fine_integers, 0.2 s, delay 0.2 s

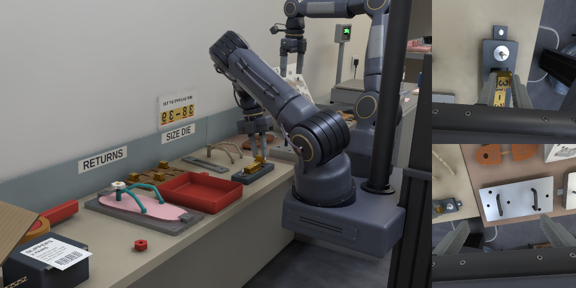R 443 -365 1102, 0 0 -100, 0 -100 0, 110. L 399 -102 862, -25 -2 -97, -96 -9 25, 23. Camera -426 1311 1351, 56 -78 -27, -81 -59 4
44294,-36483,110151,-31408,13,21,11000,39855,-10202,86203,21731,-19863,-2540,2255

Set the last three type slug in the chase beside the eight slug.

44293,-36482,110150,-31418,12,9,11000,39852,-10088,84931,21737,-19860,-2524,34
